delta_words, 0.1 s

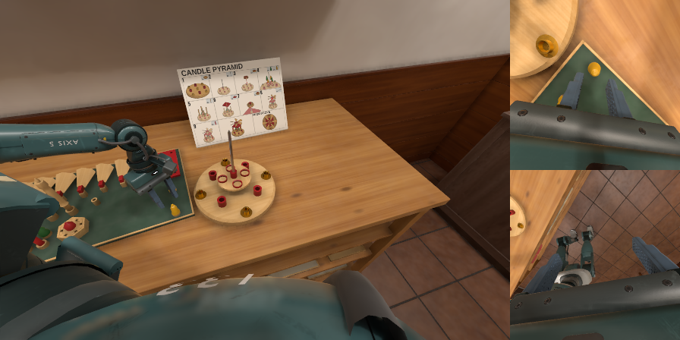R 402 22 138, 0 100 0, 92 0 -39, 110. L -251 480 351, 14 98 -11, -61 0 -79, 36. Base. Head 23 46. Camera 557, 0 72 70, 100 0 0

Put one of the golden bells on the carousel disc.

R right 0 L right 1 tipaway 0 E499500
